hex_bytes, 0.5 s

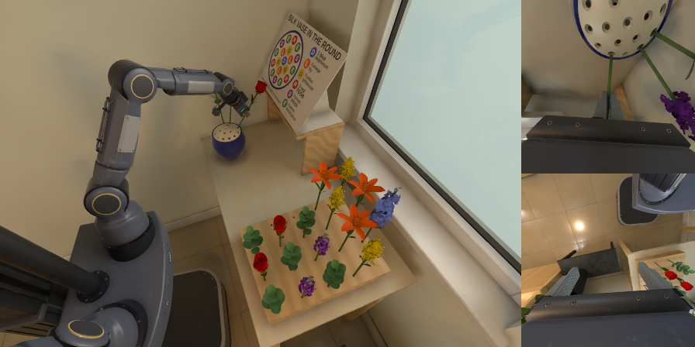R -156 397 -111, 0 100 0, -20 0 98, 110. L -100 660 881, 30 87 38, -54 -17 82, 5. Base. Camera 806, -4 77 63, 100 6 0

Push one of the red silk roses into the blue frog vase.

80080080080080080000092C7F98AD800800800FFF800800800
